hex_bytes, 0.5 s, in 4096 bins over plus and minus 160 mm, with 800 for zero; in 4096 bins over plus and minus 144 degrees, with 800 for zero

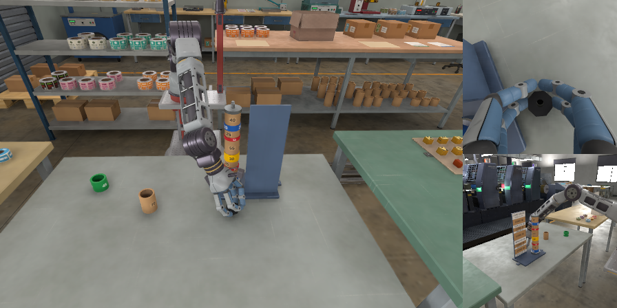R 31 617 579, 46 87 -18, -37 0 -93, 0, tips 19 -11 142, 18 5 139, -18 26 146, -18 -26 146. Base. Camera 1368, 1 57 82, 100 -2 0

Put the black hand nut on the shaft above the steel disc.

87981467E800800800BC78008008008008008008007EB802800817806800800800
